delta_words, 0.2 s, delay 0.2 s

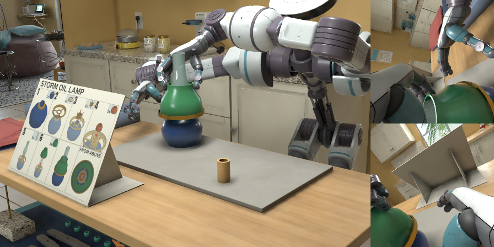R -114 450 1724, 58 45 -68, -76 0 -65, 119, tips 21 -33 140, 30 149 141, 6 149 142. L -29 343 1647, -13 74 -66, 99 3 -16, 82, tips 22 -7 153, 34 -109 155, 10 -109 155. Camera 1418, -1 28 96, 100 4 0

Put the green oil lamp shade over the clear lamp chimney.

R right 0t500500500i501500499m500501500 L right 1 up 4 away 3 cw 1 open 7t500506500i500495500m500494500
